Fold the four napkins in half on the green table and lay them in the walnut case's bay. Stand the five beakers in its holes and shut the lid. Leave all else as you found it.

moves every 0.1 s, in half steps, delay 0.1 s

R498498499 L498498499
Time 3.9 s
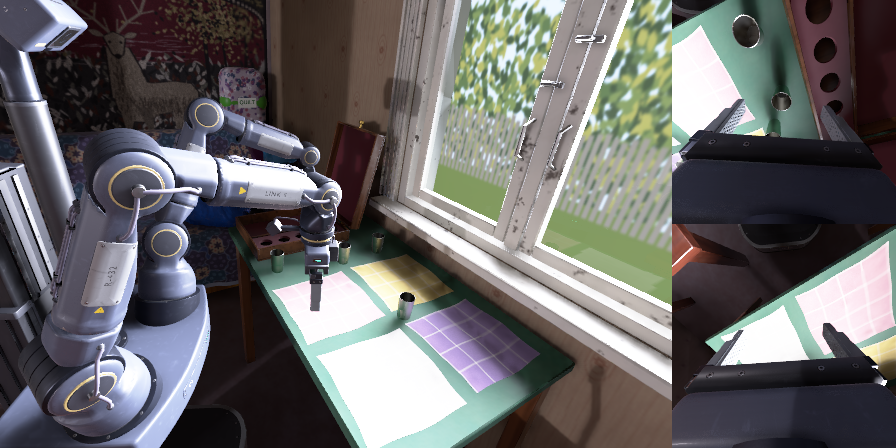C527 R496617400500600500491500600110e436537353 L482628510500600500491500600110e415541481

B502500504
B508500516
R499500497 B516499532
B525499548
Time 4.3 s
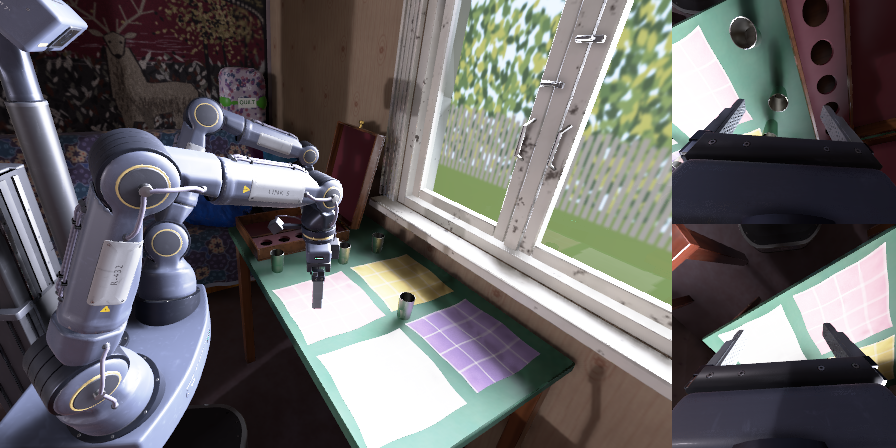C527 R497617403500600500488500599110e438537354 L480628513500600500488500599110e414541482

B531500559
B536501569
B538501574
B538500575
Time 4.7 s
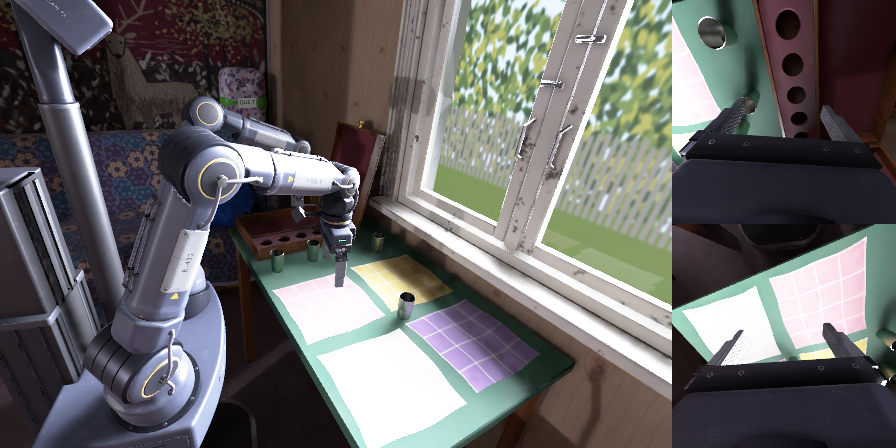C527 R507617424500600500471500596110e455537365 L471628529500600500471500596110e412541487

B536500572
B533500565
B527500552
B520500540
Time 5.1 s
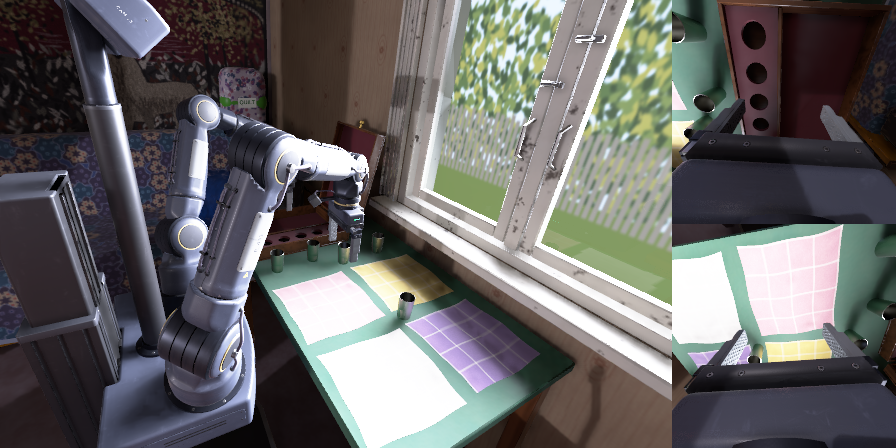C527 R512617452500600500451500587110e477537385 L455628547500600500451500587110e405541493

B511500523
hold
hold
hold
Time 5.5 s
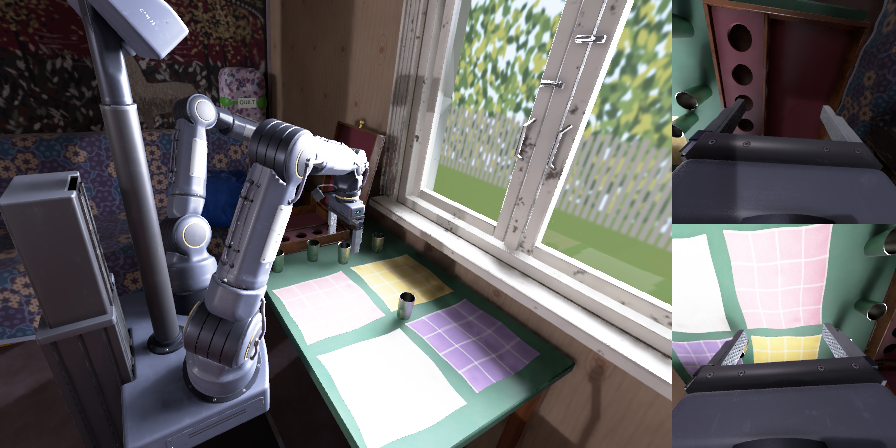C527 R513617457500600500448500585110e480537389 L451628550500600500448500585110e404541493

hold
hold
L499498497
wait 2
R499500494500498500500 L500498493500502500500
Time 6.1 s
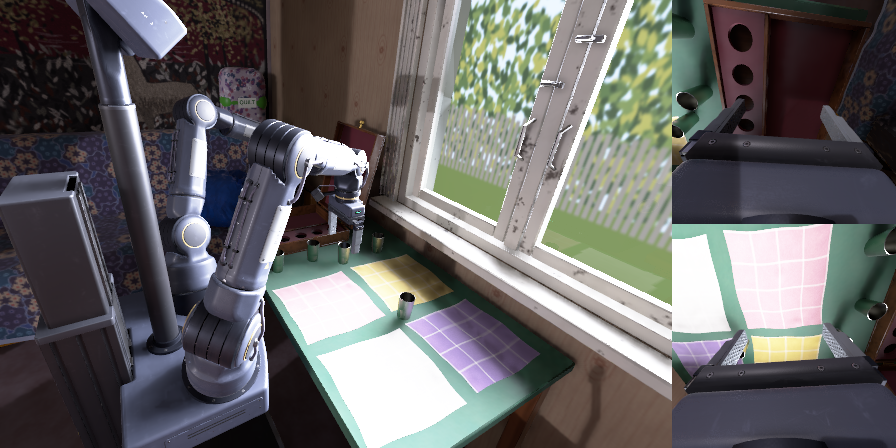C527 R513617457500600500448500585110e480537389 L452628549500600500448500585110e404541494

R497502491500496500496 L500498486500506500497
R493506485500492500500 L501498477500510500500
R492508480500488500492 L503500468500514500493
R489512473500482500500 L504500459500518500500
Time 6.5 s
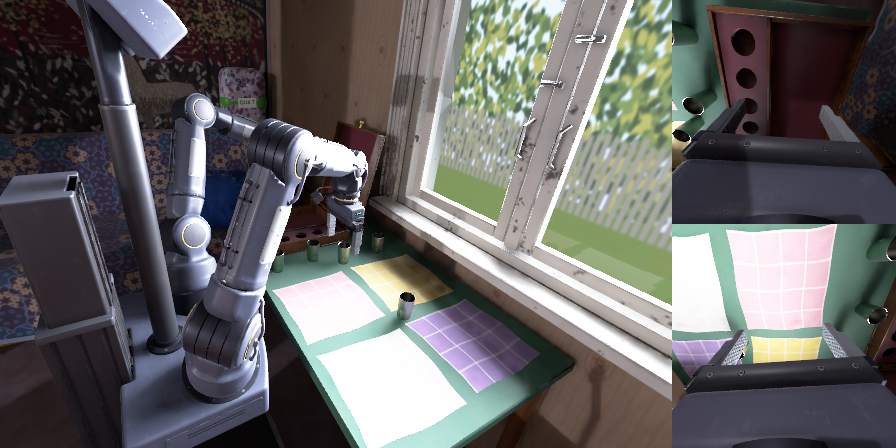C527 R512618455500600500445500583110e480537388 L452628547500600500452500588103e403541493

R489512470500480500488 L505502450500522500495
R485514468500476500500 L505502443500526500500
R483518464500474500494 L507502437500528500495
R484520463502472501500 L507502432500530500500
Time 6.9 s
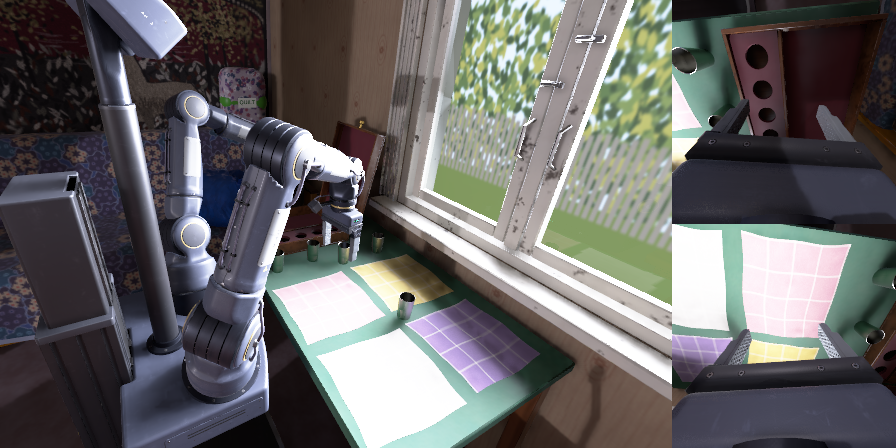C527 R510621449500600500432500574092e480535383 L453629536500600500467500595093e401539489

R484520460502472501494 L508504428500532500494
R482522459500470500500 L510504422501536498500
R481522460501468498494 L509504419500536500494
R481522460500468500500 L511504420500536500500
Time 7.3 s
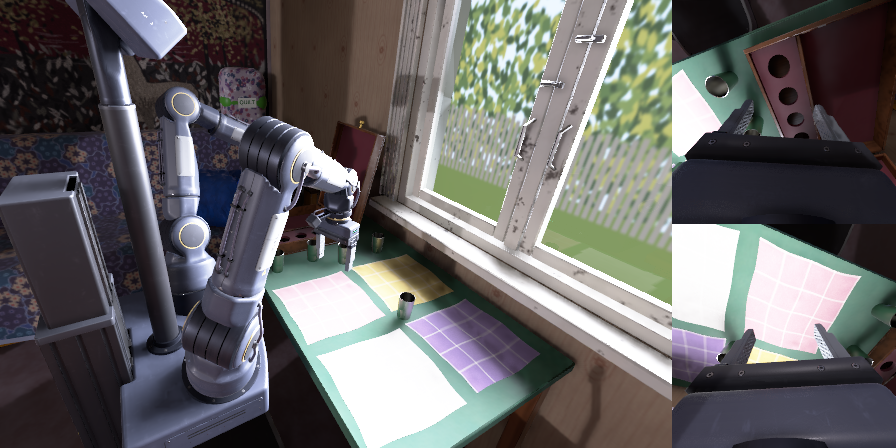C527 R506626441500600500419500558080e480534376 L455630522500600500491500600081e397537484

R483522462500468500495 L511506420500536500494
R483524464500470500500 L513506421500536500500
R484524467500472500496 L511506423500536500495
R486522471500472500500 L512506426500534500500
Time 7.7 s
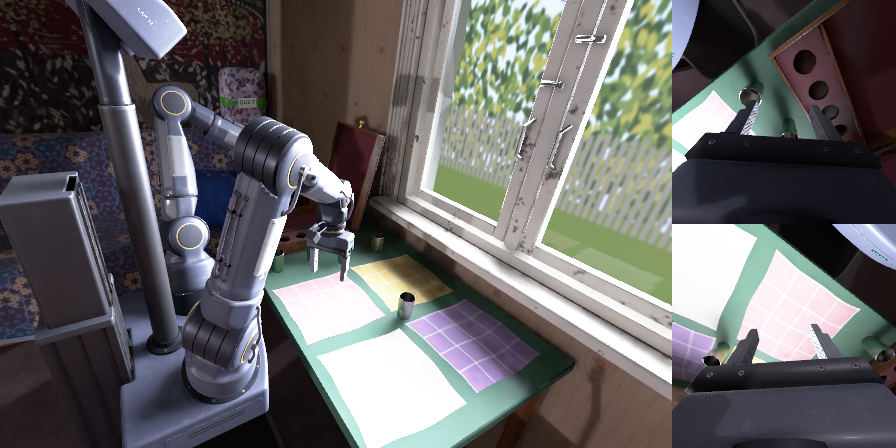C527 R503631434500600500408500538070e480534370 L458632506500600500516500599070e394536481

R488520475500474500496 L513508429500532500494
R489520478500476500500 L515510425500532500500
R489520480500476500496 L516512424498534499494
R491522482500474500500 L520514421498534499500
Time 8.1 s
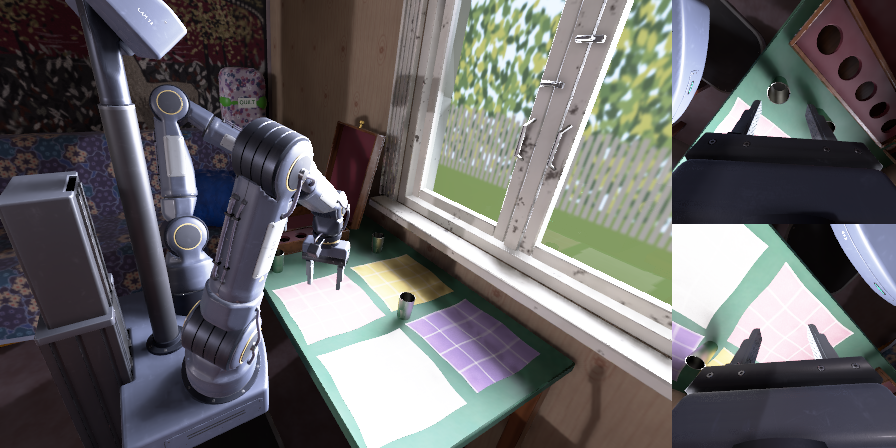C527 R501635429500600500402500521062e480534367 L461634491500600501539499592058e394536480

R489524480500474500496 L521518420500534500494
R489526480500472500500 L521520420500534500500
R488526482500472500496 L519520426500532500496
R490526483500472500500 L515522435499530502500
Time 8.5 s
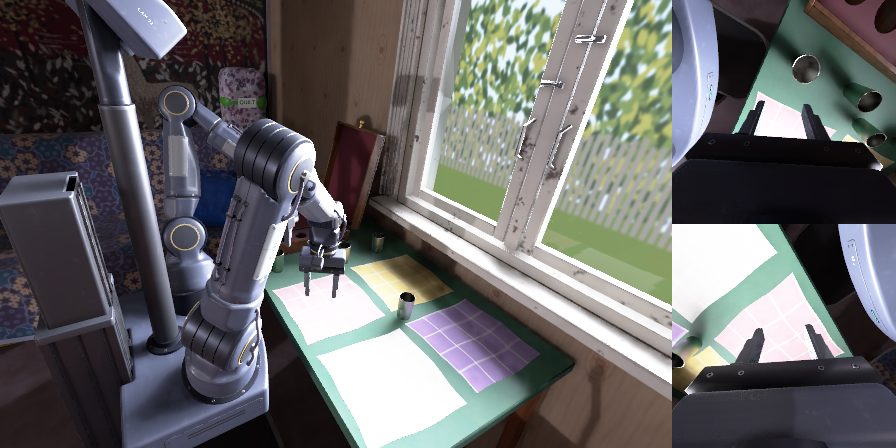C527 R499641426500600500400500501054e481534366 L466638475500600501561499580048e400536482

R490528483500472500496 L512522447498526499500
R490528483500472500500 L509524462498520499500
R490526483500472500497 L506524470498518499496
R490526486501472498500 L504528476500516500500
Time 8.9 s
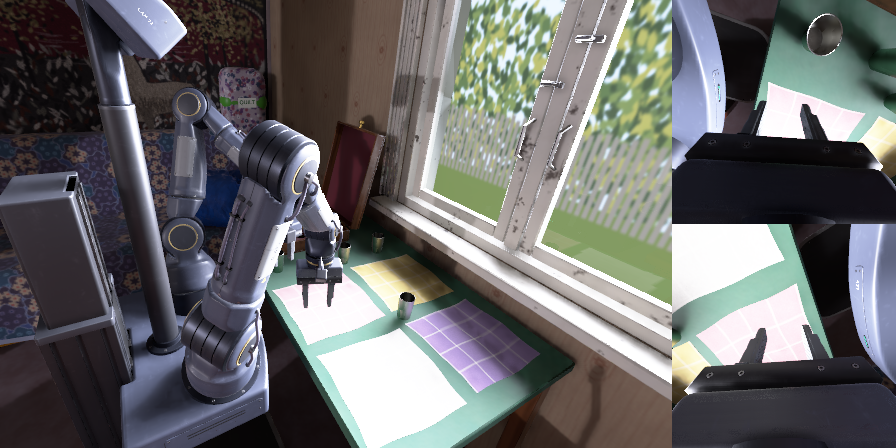C527 R497647422500600500402500481047e482534367 L469643465500600500573500568044e408537484

R490526486500474500497 L505530479500516500500
R490524486500476500500 L504532481500516500500
R493522488500478500500 L502530482500514500497
R492520490500480500500 L502530482500512500500
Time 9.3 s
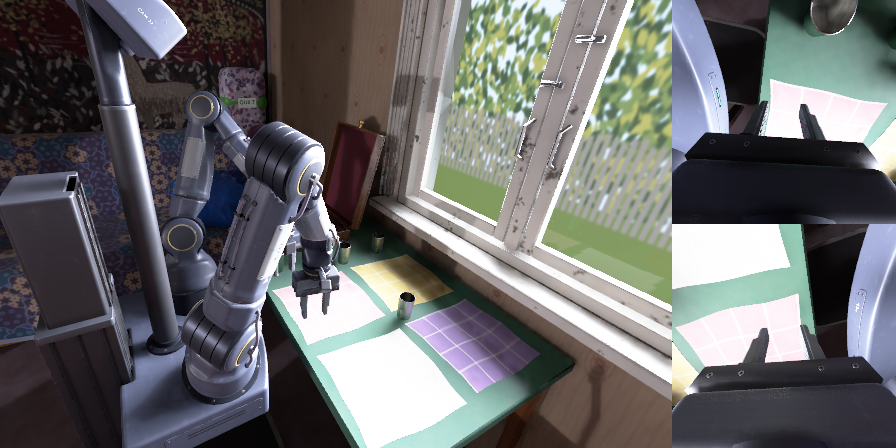C527 R495652420500600500407500463044e484535369 L470649461500600500581500559041e416538485

R494516491500482500496 L503528485500512500500
R494514491500484500500 L501526488500510500500
R496512492500488500500 L501520491501508498500
R496508495501492498500 L500514493
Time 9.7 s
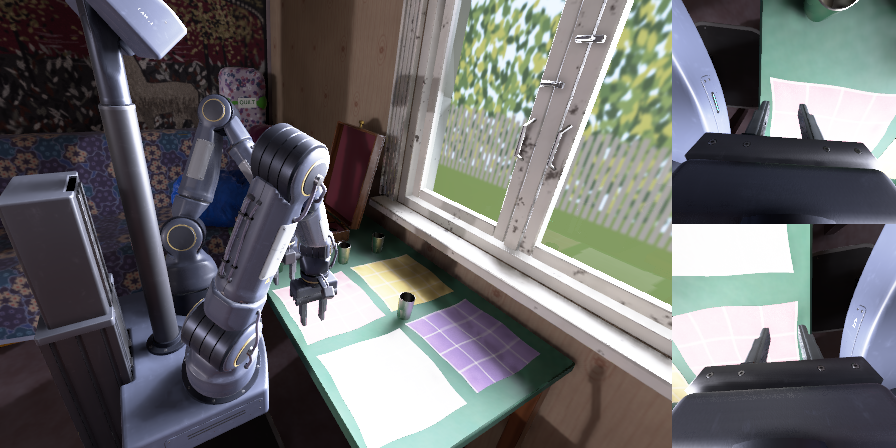C527 R494656418500600500412500452040e486536370 L471655458500600500585500553041e423540486

R497504498501494498500 L501508496500504500500
R497502498500498500500 L499504497
R498500499
hold
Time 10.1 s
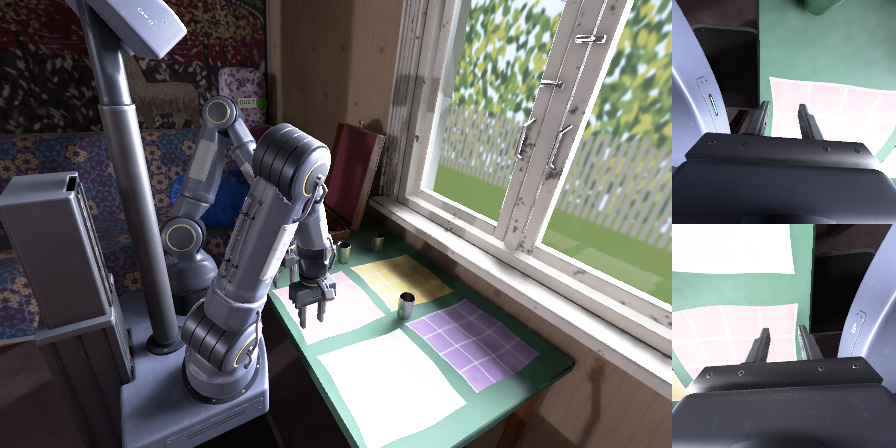C527 R494657418500600500414500449040e486536371 L471657457500600500586500550041e426541486

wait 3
L498498499
R497498498 L496498499
hold
L498498499
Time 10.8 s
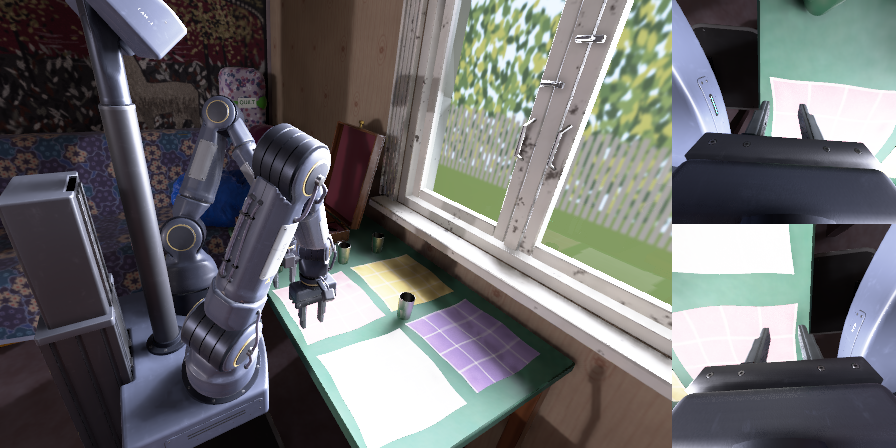C527 R494657417500600500414500449040e486536371 L471657457500600500586500551041e426541486

hold
hold
R500504500 L498504499
R500508500500500500497 L499508502500500500497
R501514498 L499514502
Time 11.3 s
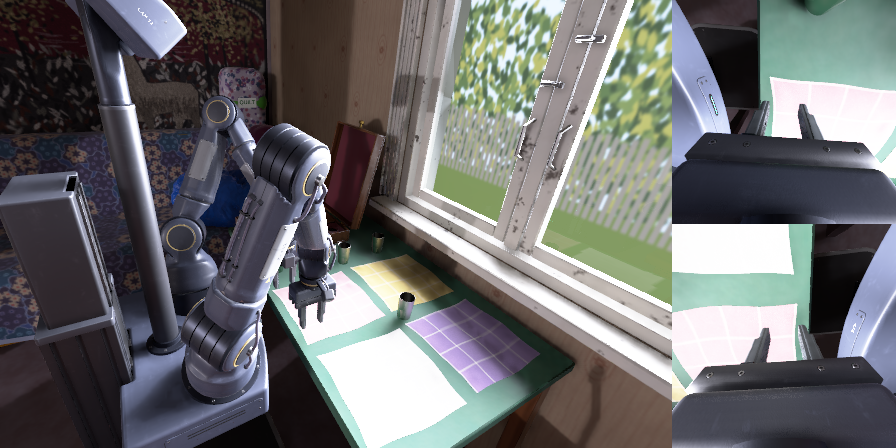C527 R494657417500600500414500449040e486536371 L471657457500600500586500550041e426541486

R501520498 L501520503
R501524498 L502524501
R500524500 L501524503
R500520500 L499520502
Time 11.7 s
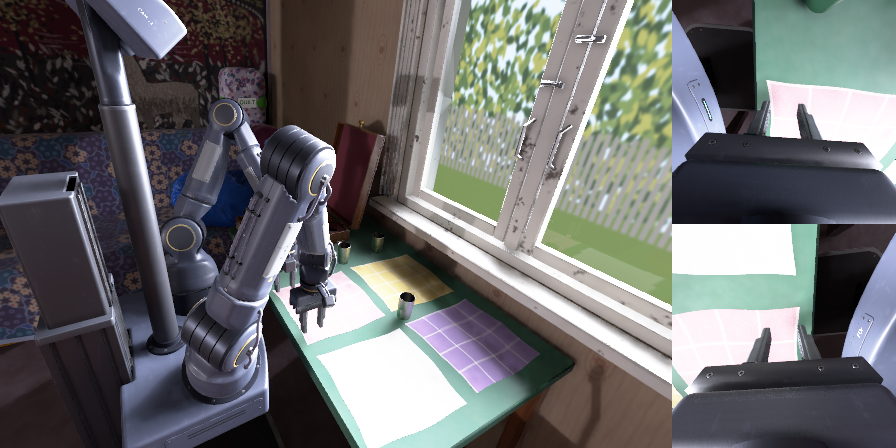C527 R495662417500600500414500449037e488537375 L471662458500600500586500551038e430543487

R500516500 L499518502
R498514499 L498514499
R498512499 L498510499498500499497
R498508499 L498508499498500499497
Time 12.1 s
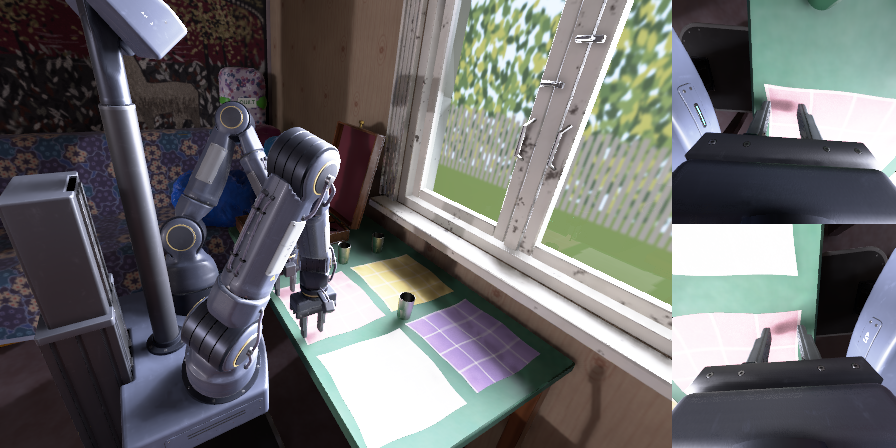C527 R495666417500600500414500449037e490539379 L471665458500600500586500551038e434544487

R500506500 L500508500
R501504498
R500504500 L500502500
R498504499500500500497
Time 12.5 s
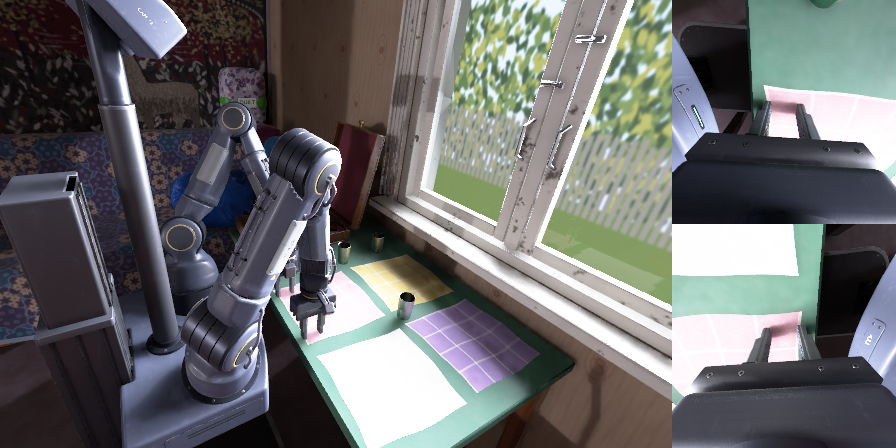C527 R495666417500600500414500449037e490539380 L471666458500600500586500550035e435545487

hold
hold
R498504499500500500496
hold
hold
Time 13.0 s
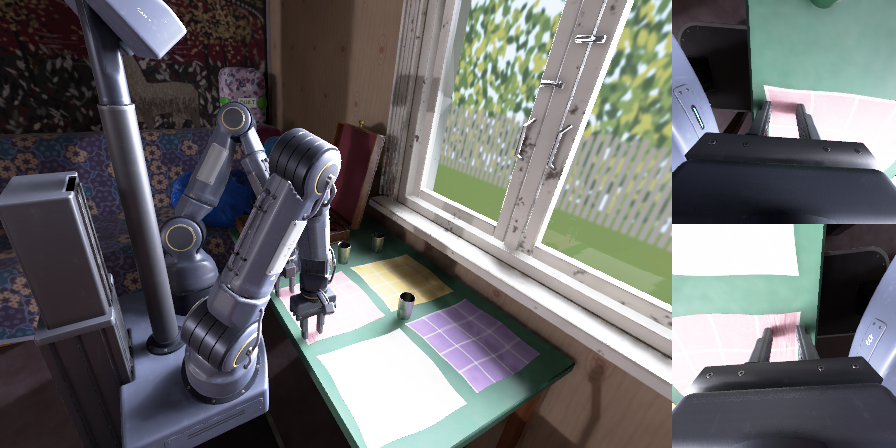C527 R495666418500600500414500449034e490539380 L471666458500600500586500550035e435545487

R498504499500500500503
hold
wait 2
R498504499500500500495 L498504499501500498496
hold
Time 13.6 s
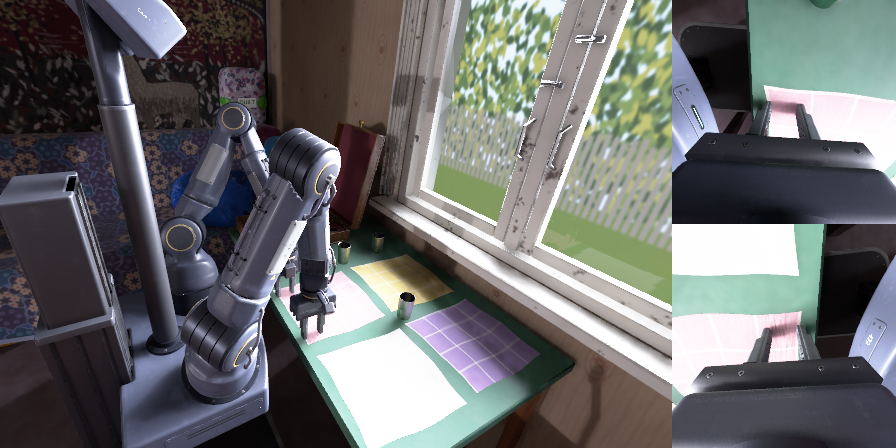C527 R495666418500600500414500449036e490539381 L471666458500600500586500550035e435545487

R499502497500500500494 L498504499500500500495
hold
hold
hold
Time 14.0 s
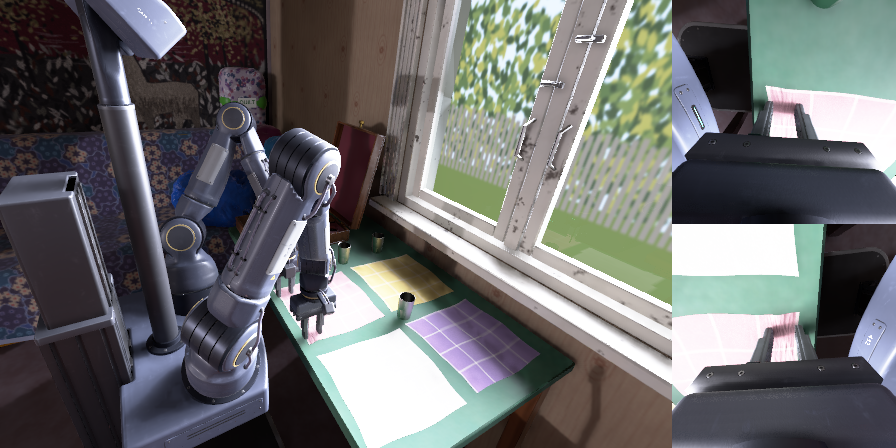C527 R495666417500600500414500449030e490539380 L471666458500600500586500550030e435545487

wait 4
R498504499500500500497 L500502500500500500497
R498504499500500500496 L500502500500500500506
hold
hold
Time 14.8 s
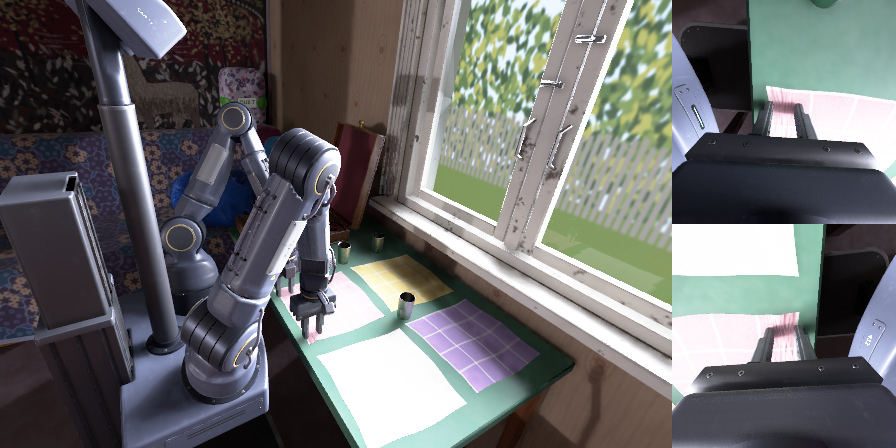C527 R495666417500600500414500449027e490539380 L471666458500600500586500551027e435545487

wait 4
R500502500500500500496 L500504500501500498497
L500504500501500498496
hold
hold
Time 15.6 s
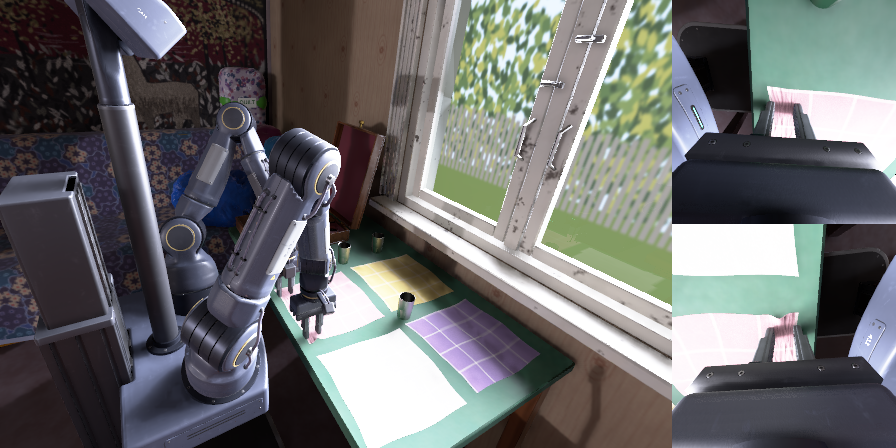C527 R495666417500600500414500449026e490539380 L471666458500600500586500550023e435545487

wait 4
R498504499500500500496 L500502500500500500496
hold
R498504499500500500495 L500502500500500500495
hold
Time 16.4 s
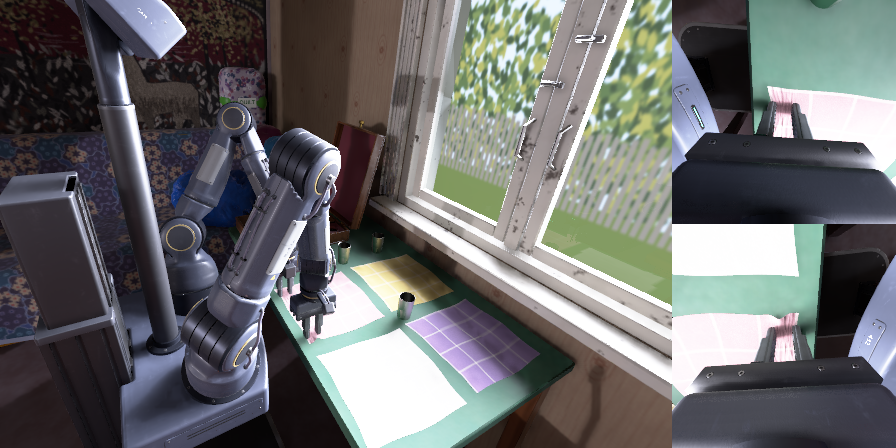C527 R495666417500600500414500449023e490539380 L471666458500600500586500551019e435545487

hold
hold
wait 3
R500502500500500500496 L498504499501500498496
hold
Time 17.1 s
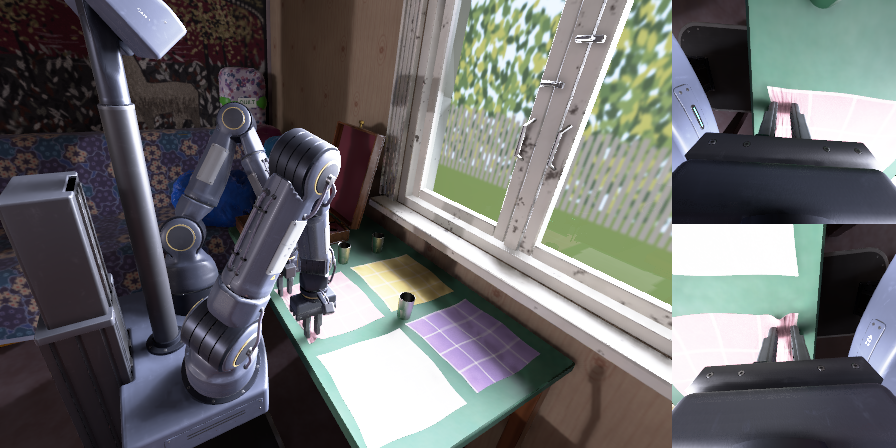C527 R495666417500600500414500449018e490539380 L471666458500600500586500551018e435545487

hold
hold
hold
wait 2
R498504499500500500495 L500504500500500500496
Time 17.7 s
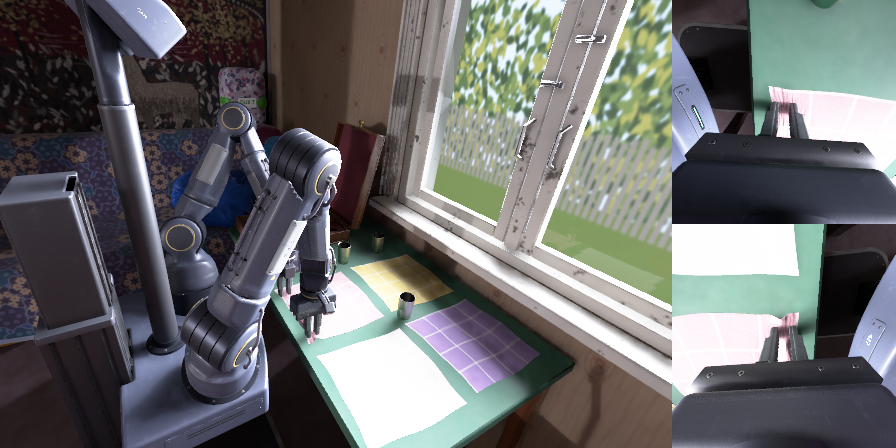C527 R495666418500600500414500449015e490539381 L471666458500600500586500550014e435545487

hold
hold
hold
hold
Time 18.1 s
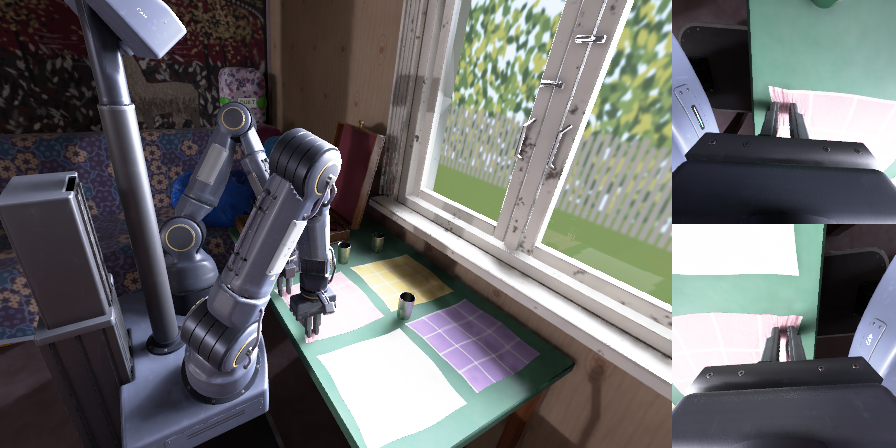C527 R495666418500600500414500449011e490539380 L471666458500600500586500550014e435545487

hold
R499504497500500500494 L500502500500500500489
R499504497500500500494
R499504497500500500494
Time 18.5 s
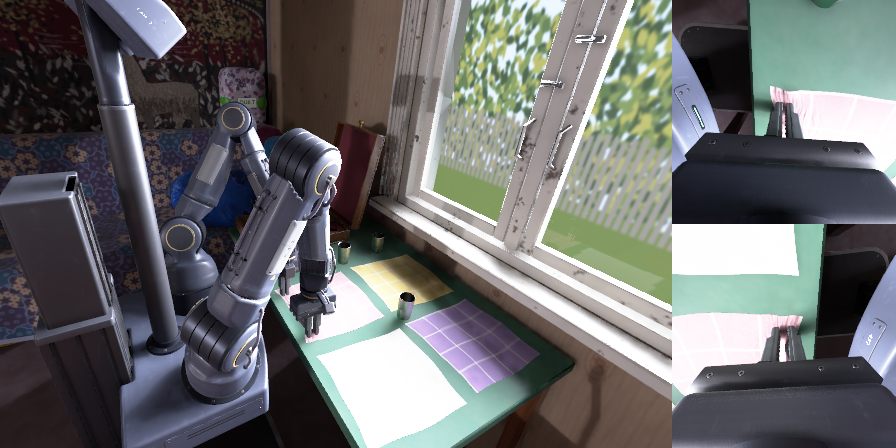C527 R495666418500600500414500449011e490539380 L471666458500600500586500550000e435545487

hold
hold
hold
hold
R498504499500500500490
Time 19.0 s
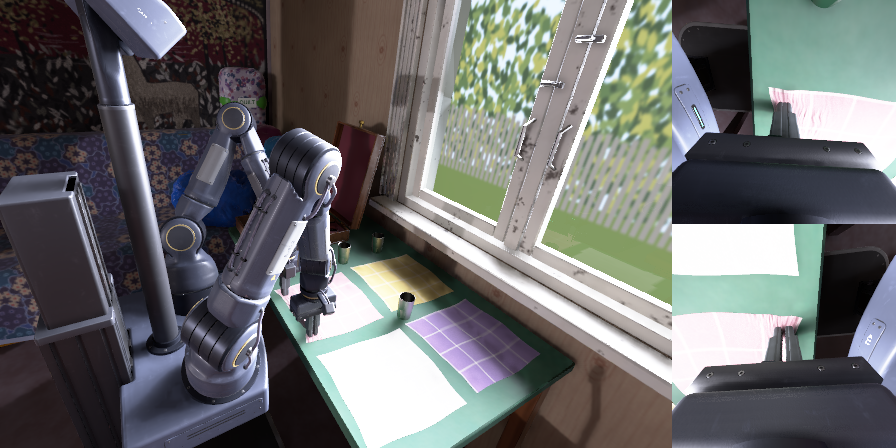C527 R495666418500600500414500449005e491539380 L471666458500600500586500550000e435545487

hold
hold
hold
hold
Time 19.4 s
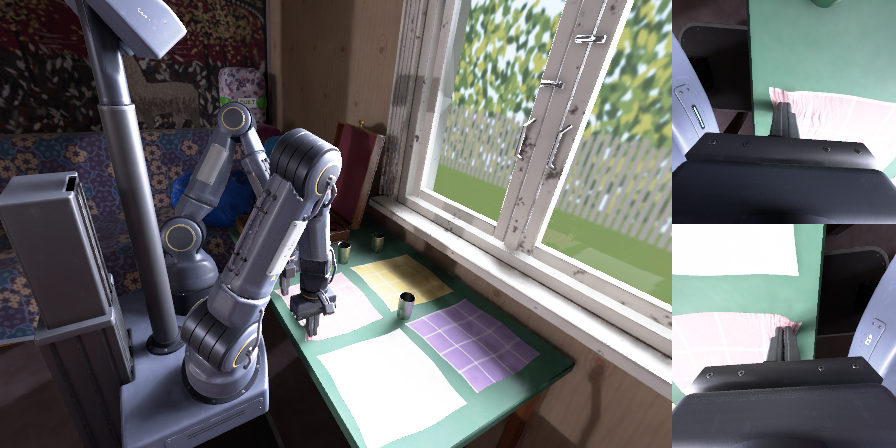C527 R495666418499600500414500449002e491539380 L471666458500600500586500550000e435545487

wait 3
R501500498 L500500500
R501496498 L502496501
R502488501 L503488502
R502482501 L502482501
R502480501 L500480500
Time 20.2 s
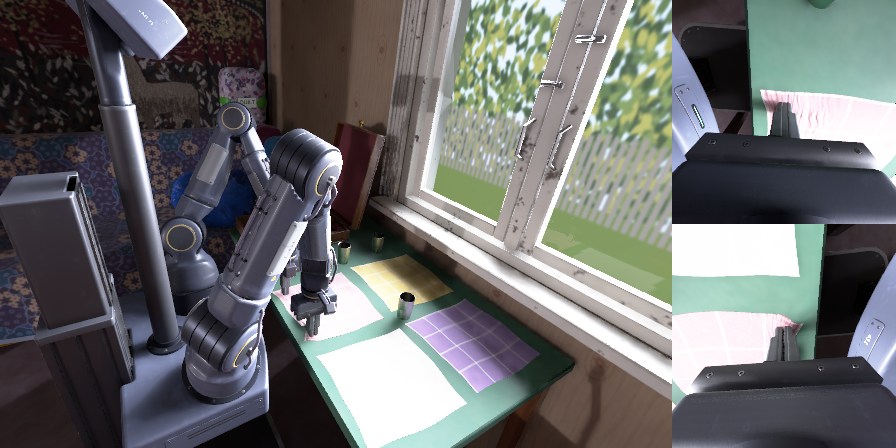C527 R495666418499600500414499449002e490539379 L472666458500600500586500550000e434545487

R502480501 L502480501
R502484501 L502484501
R502490501 L502488501
R500494500
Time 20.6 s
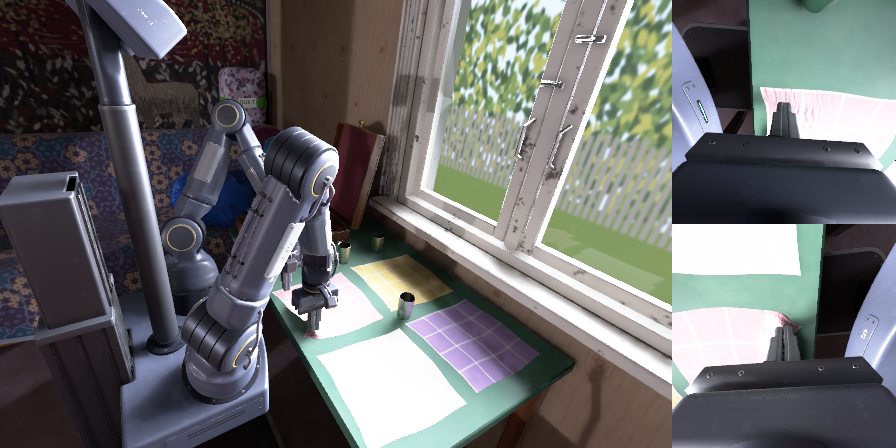C527 R496662418500600500414500449002e489538375 L472662459500600500586500550000e431543487

hold
hold
hold
L499500497500498500510
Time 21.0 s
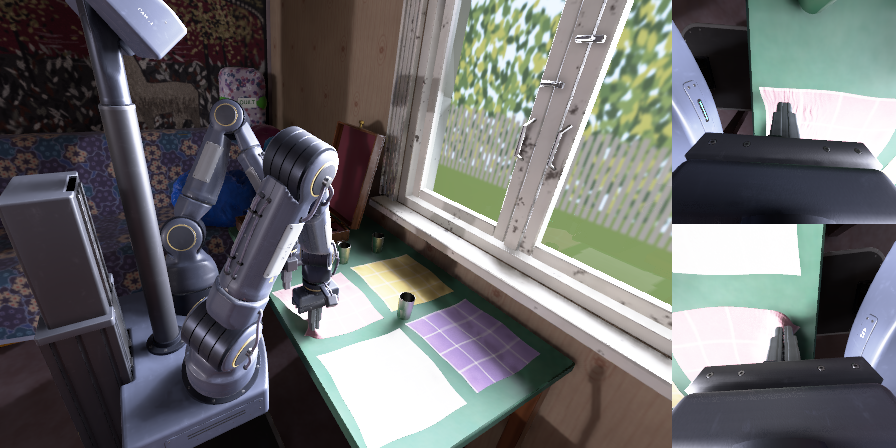C527 R496661418500600500414500449002e489537375 L472661459500600500586500550000e430543487

L499500497501498498524
L501502496501500498500
L499504494500502500540
L500504493
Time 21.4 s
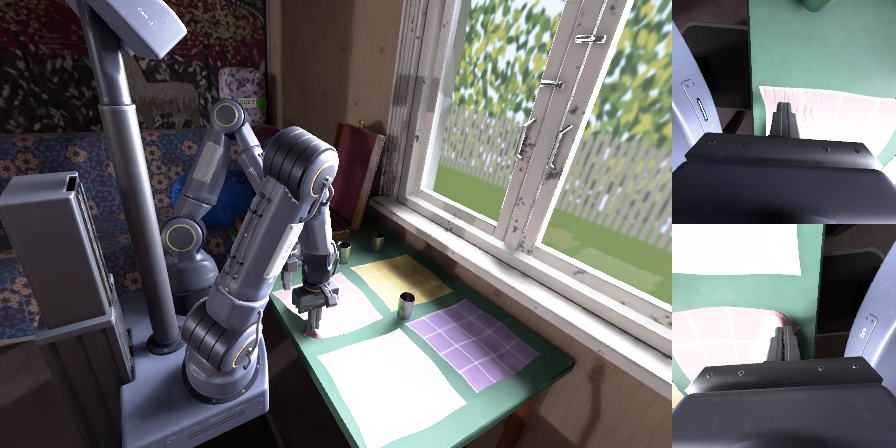C527 R496661418500600500414500449002e489537375 L472661458500600500586500551003e431543487

L501504496500500500538
L501504496
L499506497
L499506497
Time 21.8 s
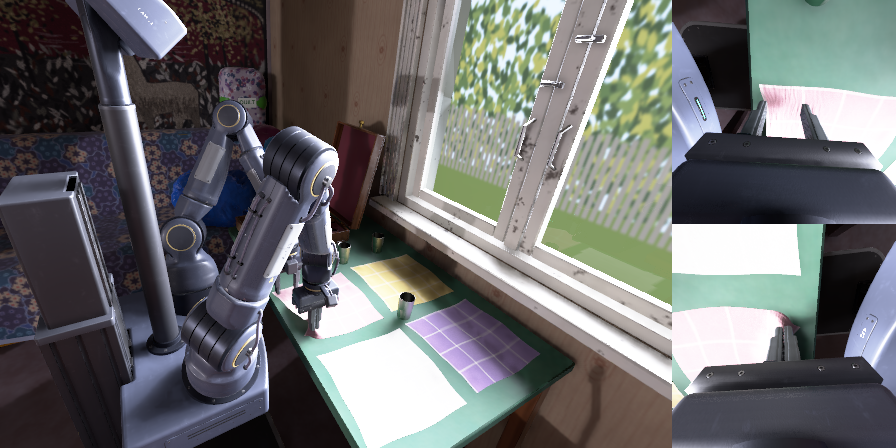C527 R496661418500600500414500449002e489537375 L473662458500600500586500551048e432543487

L498508499
L498510499
L498512499
L498512499
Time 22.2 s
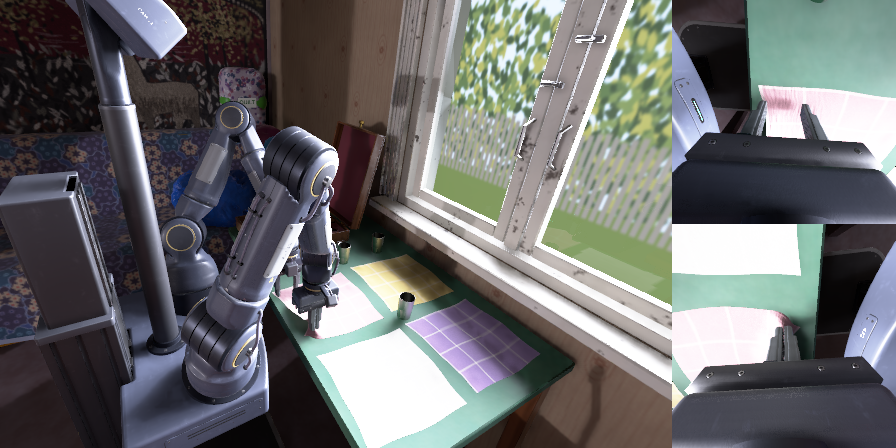C527 R496661418500600500414500449002e489537375 L473665457500600500586500551048e434544486

L498510499
L498508499
L500504500
L500504500
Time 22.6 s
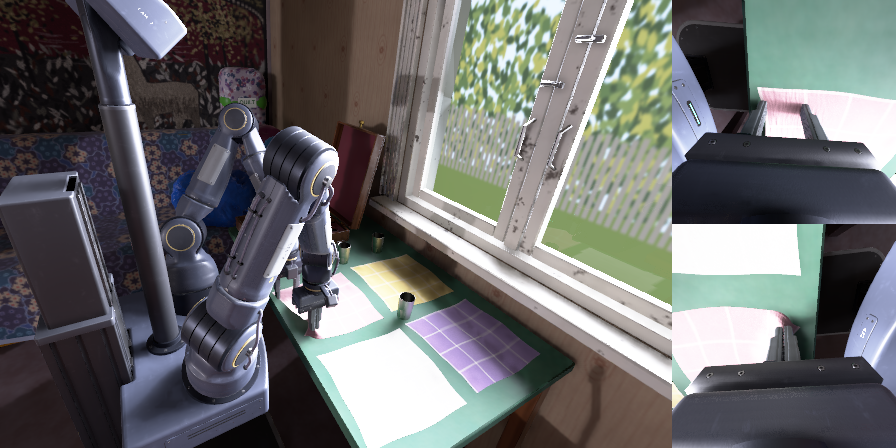C527 R496661418500600500414500449002e489537375 L473666457500600500586500551048e436545486

hold
hold
L500504500500500500495
hold
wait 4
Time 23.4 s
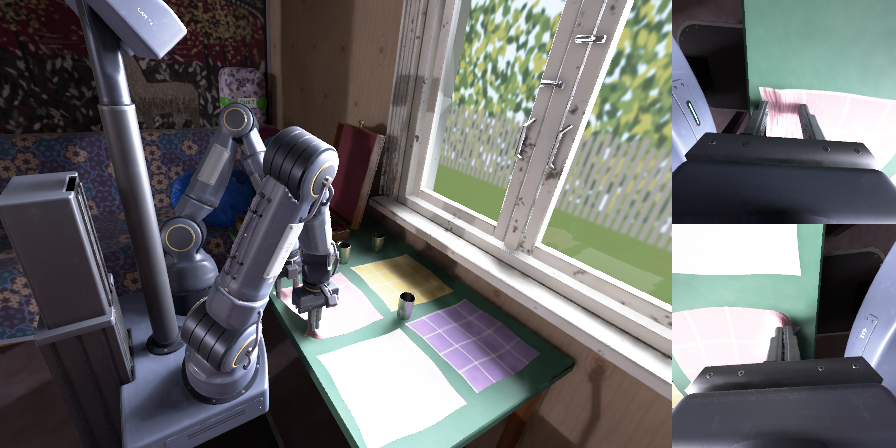C527 R496661418500600500414500449002e489537375 L473666457500600500586500551044e436545486

L498504499501500498495
hold
hold
hold
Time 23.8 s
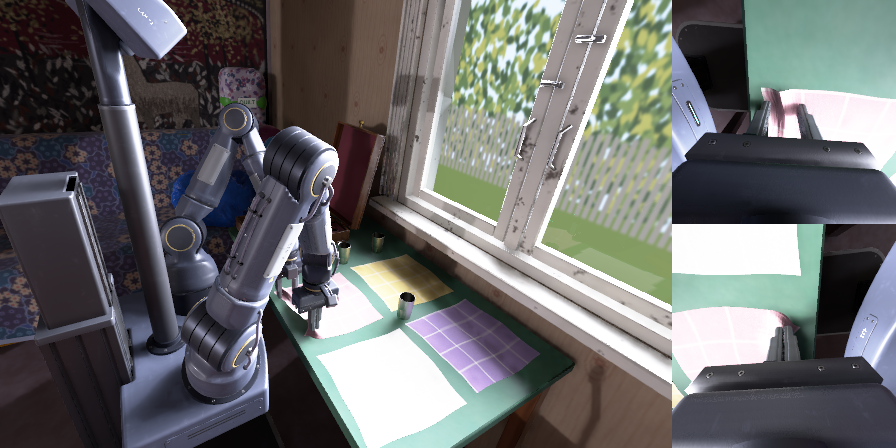C527 R496661418500600500414500449002e489537375 L473666457500600501586500551039e436545486

L498504499500500500497
hold
hold
hold
L500504500500500500495
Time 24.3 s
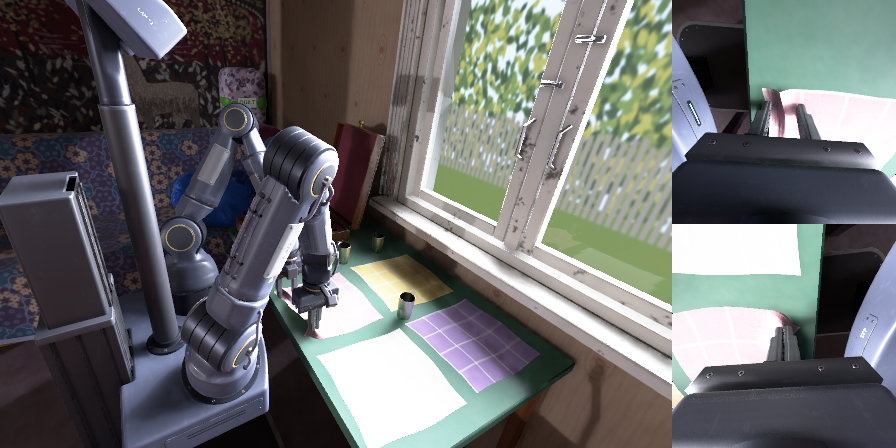C527 R496661418500600500414500449002e489537375 L473666457500600500586500551036e436545486

hold
hold
hold
L499504502501500498496
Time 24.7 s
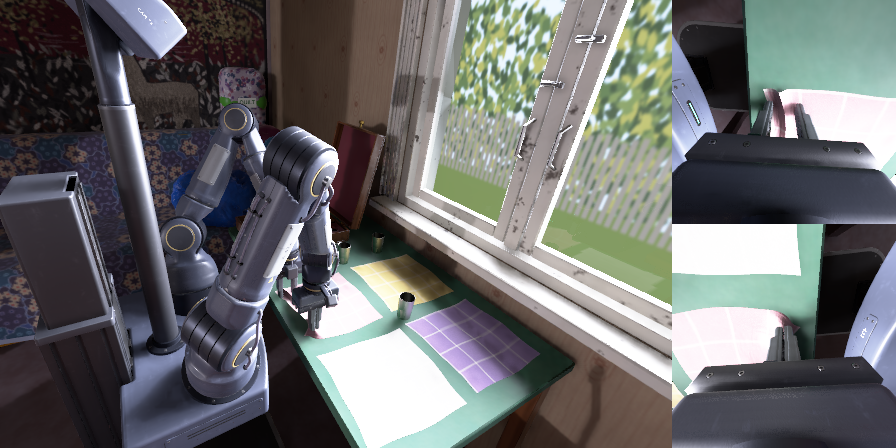C527 R496661418500600500414500449002e489537375 L473666457500600500586500551031e436545486

hold
hold
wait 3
L499504502500500500495
hold
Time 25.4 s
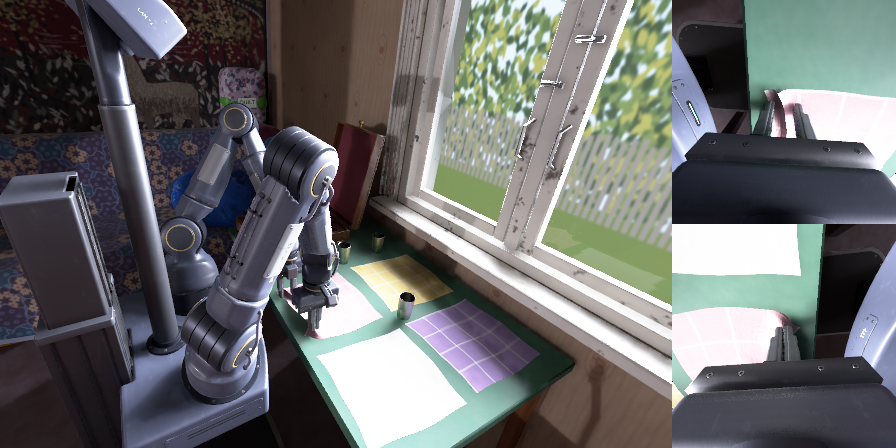C527 R496661418500600500414500449002e489537375 L473666457500600500586500551028e436545486

hold
hold
hold
hold
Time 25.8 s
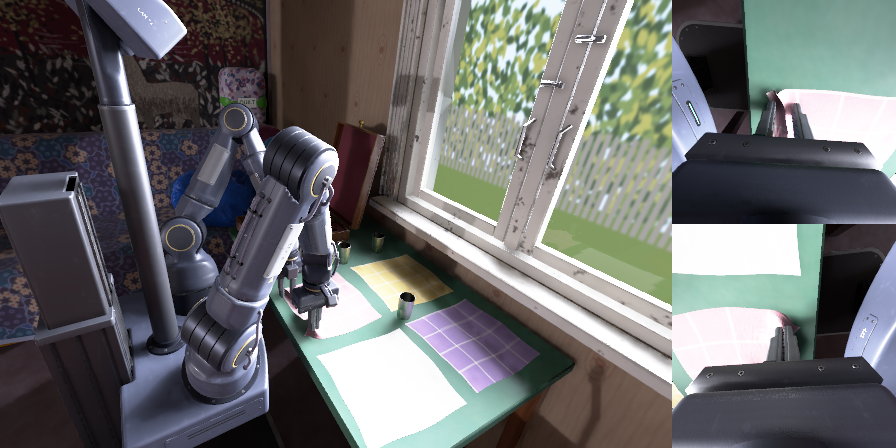C527 R496661418500600500414500449002e489537375 L473666457500600500586500551023e436545486

L498504499500500500496
hold
hold
hold
L498504499501500498496
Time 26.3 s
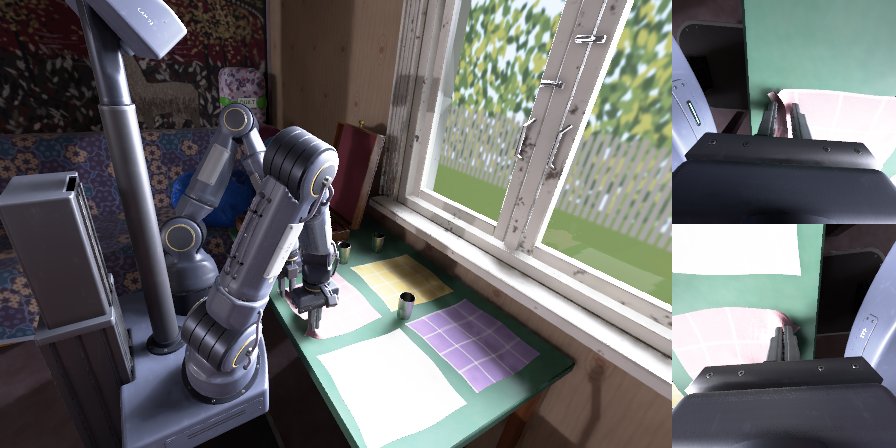C527 R496661418500600500414500449002e489537375 L473666457500600500586500551020e436545486

hold
hold
hold
L499504502500500500495
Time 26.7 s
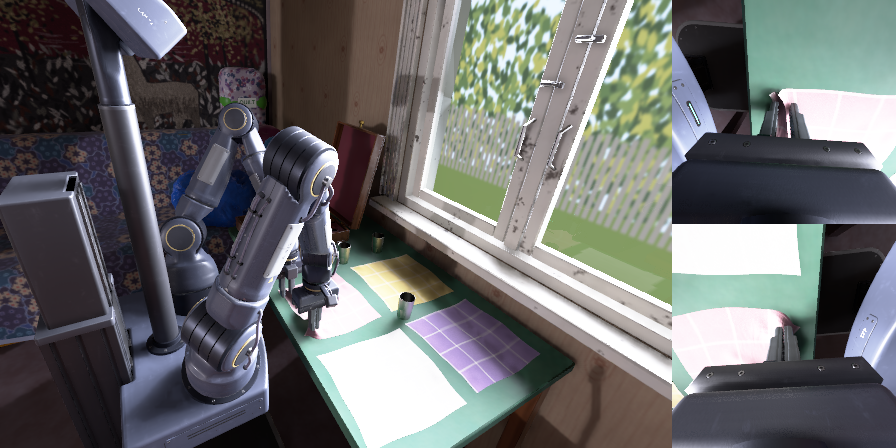C527 R496661418500600500414500449002e489537375 L473666457500600500586500550016e436545486

hold
hold
hold
L500504500500498500494
L500504500500498500494
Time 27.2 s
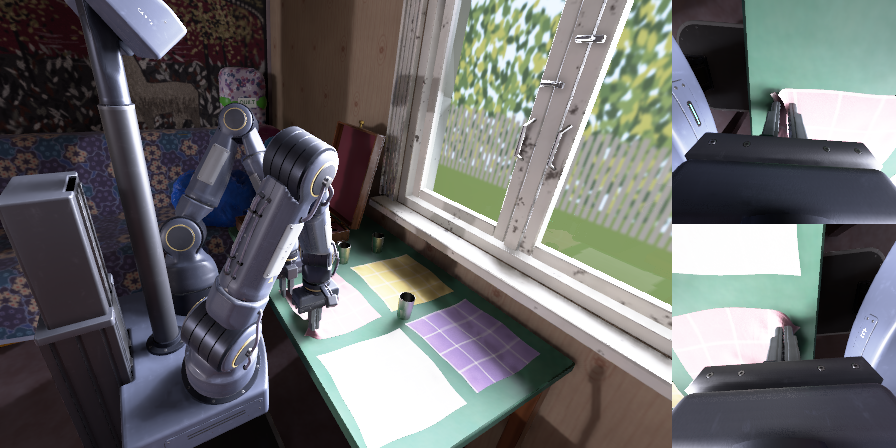C527 R496661418499600500414500449002e489537375 L473666457500600500586500550011e436545486

hold
hold
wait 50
R500496500 L499498502
R502494501 L500492500
